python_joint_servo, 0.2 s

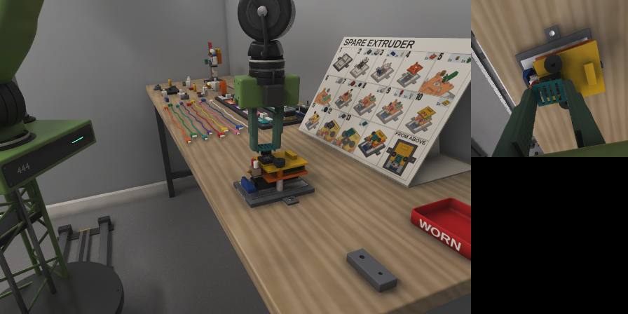R joints 5 37 112 -3 34 61, 775 -70 92, -5 -2 -100, 90 43 -5, 35. Torso joints 597. Base. Camera 846 -644 317, -21 90 -38, 98 20 -7
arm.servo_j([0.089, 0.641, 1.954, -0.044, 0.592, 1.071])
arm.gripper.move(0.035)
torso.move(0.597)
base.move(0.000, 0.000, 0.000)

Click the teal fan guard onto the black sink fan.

arm.servo_j([0.088, 0.658, 1.946, -0.051, 0.581, 0.996])
arm.gripper.move(0.030)
